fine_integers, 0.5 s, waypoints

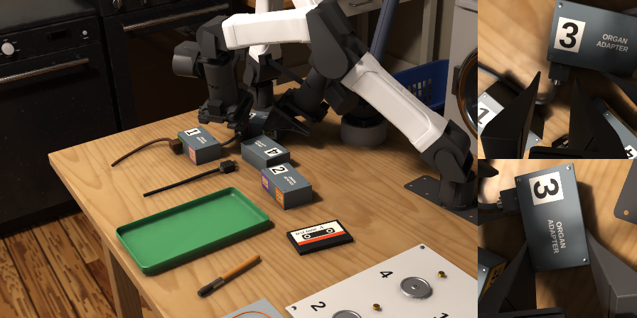R 144 -150 35, 26 -44 -86, -87 -49 -1, 60. L 217 -175 54, -20 -16 -97, -50 87 -4, 38. Camera 938 919 682, -48 -73 -49, -81 58 -7
14422,-14972,3495,24202,-14121,6674,5984,21669,-17504,5426,7447,-28093,1483,3800

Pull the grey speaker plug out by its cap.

14422,-14969,3497,24195,-14124,6666,4977,21324,-17504,3392,7545,-27905,1202,3800
